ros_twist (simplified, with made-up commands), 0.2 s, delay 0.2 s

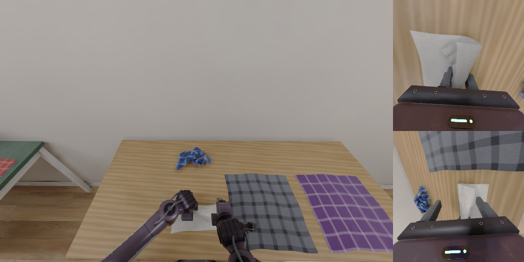R 336 -101 939, 52 0 -86, -86 0 -52, 86. L 374 38 845, 17 0 -99, 99 0 17, 28. Base. Head 0 45. Camera 134 -1 1635, 71 0 -71, 0 -100 0

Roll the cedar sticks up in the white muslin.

right_twist: {linear: {x: 0.019, y: -0.003, z: 0.007}, angular: {x: 0.00, y: 0.26, z: 0.00}}
right_gripper: {position: 0.089}
left_twist: {linear: {x: 0.004, y: -0.002, z: 0.004}, angular: {x: -0.01, y: -0.27, z: -0.01}}
left_gripper: {position: 0.025}
cmd_vel: {linear: {x: 0.000, y: 0.000}, angular: {z: 0.00}}
head: {pan: 0.00, tilt: 0.00}
